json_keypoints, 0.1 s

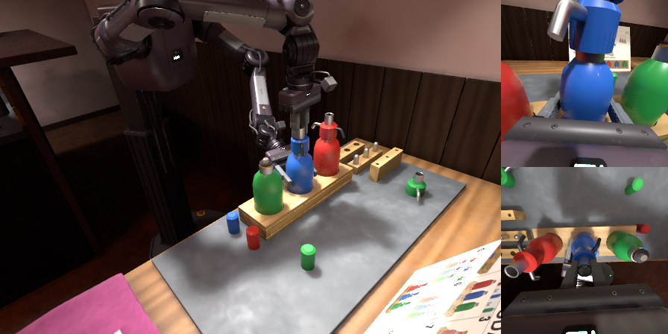R 598 -211 245, -1 1 -100, -45 -89 0, 23. L 603 -215 103, 70 -68 -21, -69 -72 0, 78. Base. Camera 744 -907 585, -34 78 -53, 93 35 -8
{"right": {"points": [598.5, -212.3, 364.8, 607.5, -192.0, 244.9, 588.0, -230.8, 244.7]}, "left": {"points": [518.7, -134.2, 128.7, 569.3, -250.7, 103.0, 637.2, -180.2, 103.2]}, "base": [0.0, 0.0, 0.000]}

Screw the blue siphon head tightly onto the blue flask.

{"right": {"points": [599.1, -212.1, 365.0, 611.8, -202.6, 245.0, 586.5, -222.0, 245.0]}, "left": {"points": [518.4, -133.8, 128.1, 574.8, -244.5, 102.6, 631.4, -185.4, 102.7]}}
